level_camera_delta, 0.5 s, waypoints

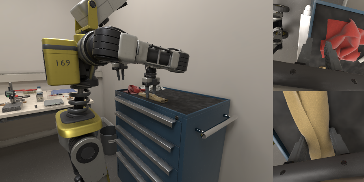R 95 202 841, 0 100 0, 83 0 55, 44. L -121 107 1016, 7 100 6, 82 -9 56, 25. Base. Camera 614, 0 20 98, 100 0 0

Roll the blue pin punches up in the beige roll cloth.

R499500500500500500496 B500500500
